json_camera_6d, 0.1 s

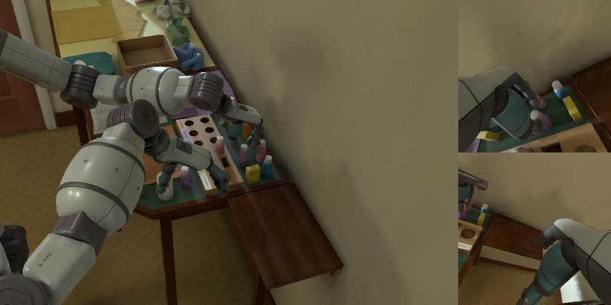R -92 84 1231, -3 73 68, 100 -1 6, 119, tips 21 -14 152, 30 130 154, 6 130 155. L 48 -24 1569, -2 73 68, -89 30 -35, 31, tips 21 -32 153, 29 -84 155, 6 -84 155. Base. Camera 1134, 3 -73 -68
{"right": {"position": [-0.092, 0.084, 1.231], "rotation": [-0.051, -0.680, 0.732, 0.998, -0.010, 0.059], "gripper": 0.119, "thumb": [0.021, -0.014, 0.152], "index": [0.030, 0.130, 0.154], "middle": [0.006, 0.130, 0.155]}, "left": {"position": [0.048, -0.024, 1.569], "rotation": [0.455, 0.614, -0.645, -0.890, 0.296, -0.346], "gripper": 0.031, "thumb": [0.021, -0.032, 0.153], "index": [0.029, -0.084, 0.155], "middle": [0.006, -0.084, 0.155]}, "base": [0.000, 0.000, 0.000]}

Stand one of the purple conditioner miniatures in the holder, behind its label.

{"right": {"position": [-0.092, 0.084, 1.231], "rotation": [-0.051, -0.680, 0.731, 0.998, -0.010, 0.060], "gripper": 0.119, "thumb": [0.021, -0.014, 0.152], "index": [0.030, 0.130, 0.154], "middle": [0.006, 0.130, 0.155]}, "left": {"position": [0.048, -0.018, 1.575], "rotation": [0.455, 0.613, -0.646, -0.890, 0.295, -0.347], "gripper": 0.031, "thumb": [0.021, -0.032, 0.153], "index": [0.029, -0.084, 0.155], "middle": [0.006, -0.084, 0.155]}, "base": [0.000, 0.000, 0.000]}
